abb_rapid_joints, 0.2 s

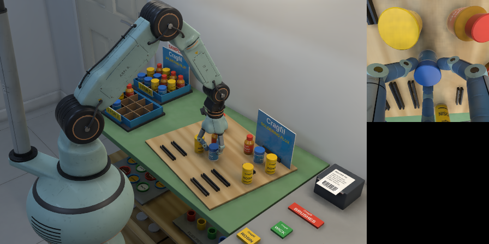R joints 32 40 108 4 29 29, 407 -256 62, 1 0 -100, 43 -91 0, 34, tips 0 -25 146, 21 12 146, -22 13 146. Torso joints 323. Base. Camera -823 -794 1064, 73 40 -55, 48 -88 0
MoveAbsJ [31.8,40.0,108.0,4.2,28.5,29.3], vmax, fine, tool0;
g_MoveTo 34.3;
Set_thumb [0.0,-25.1,146.1];
Set_index [21.2,12.1,145.9];
Set_middle [-22.3,13.3,146.0];
Set_torso [322.6];
Set_base [0.0,0.0,0.0];

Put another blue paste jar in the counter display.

MoveAbsJ [31.9,38.1,108.3,4.0,30.1,29.5], vmax, fine, tool0;
g_MoveTo 19.9;
Set_thumb [0.0,-15.9,142.4];
Set_index [8.8,4.8,140.7];
Set_middle [-9.2,5.6,140.5];
Set_base [0.0,-0.1,0.0];
